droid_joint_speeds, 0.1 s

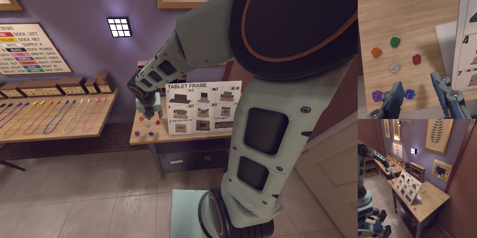R joints -10 13 35 118 -33 37 57, 430 280 148, 37 6 -93, 17 -99 0, 48. Torso joints 327. Base. Camera -1 137 612, 67 2 -74, 3 -100 0

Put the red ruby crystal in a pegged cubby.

[0.04, -0.07, 0.04, -0.03, 0.10, 0.06, -0.10, 0.65, -0.088, 0.000, 0.000, 0.00]
